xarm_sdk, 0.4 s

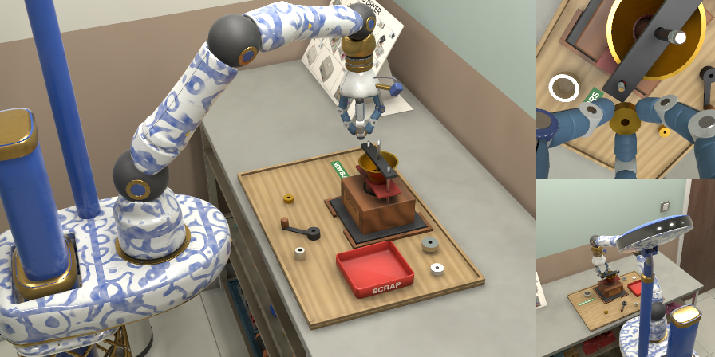R 558 69 207, -1 -10 -100, -99 -12 2, 19, tips 0 -18 146, 15 8 146, -14 8 146. Base. Camera -11 -1308 1115, 20 80 -57, 96 -28 -6
arm.set_servo_cartesian([558.2, 68.6, 206.8, 179.0, -5.6, -83.1])
arm.set_gripper_position(113)
arm.move_thumb(0.0, -18.1, 146.3)
arm.move_index(15.3, 8.4, 146.4)
arm.move_middle(-14.5, 8.4, 146.1)
base.move(0.0, 0.0, 0.0)

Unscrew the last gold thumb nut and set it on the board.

arm.set_servo_cartesian([500.0, 130.8, 181.5, 180.5, -3.7, -115.7])
arm.set_gripper_position(25)
arm.move_thumb(0.0, -7.8, 141.7)
arm.move_index(1.8, 1.6, 139.3)
arm.move_middle(-1.6, 0.4, 139.0)
base.move(0.1, 0.0, 0.0)
